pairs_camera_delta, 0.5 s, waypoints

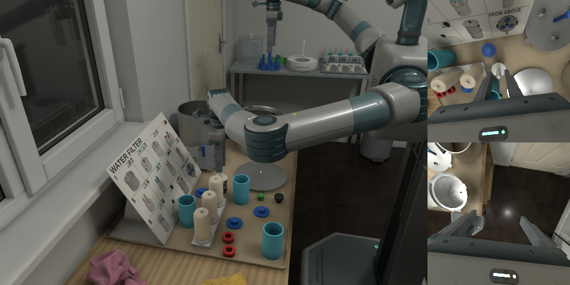R 279 -466 1636, 3 88 48, 25 -47 85, 128. L 25 85 1238, 3 88 48, 25 -47 84, 34. Base. Camera 790, -3 -88 -48

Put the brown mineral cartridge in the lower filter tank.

R: position x=+0 y=+0 z=+0 | L: position x=+0 y=+11 z=+5 rotation rx=+0.1 ry=-0.1 rz=+0.1 | base forward=+0 left=+0 turn_left=+0.0
